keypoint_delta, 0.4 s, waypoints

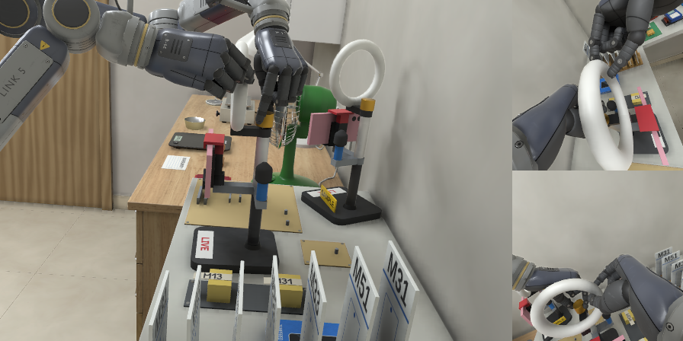R -14 122 703, 60 50 63, 79 -22 -57, 8, tips 15 30 124, 15 61 125, 7 45 63, -10 43 56, -22 42 51. L 31 187 769, -6 100 -2, -39 0 92, 4, tips -1 -34 124, 30 -61 126, 6 -45 69, -10 -42 61, -22 -41 55. Camera 453, 3 35 94, 100 -9 0

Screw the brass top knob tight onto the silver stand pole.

R501500500506499495493503504t502513496i502488496m500500500r500500500l501500500 L501501500495499512505500486t511510500i490491499m500500500r500500500l500500499
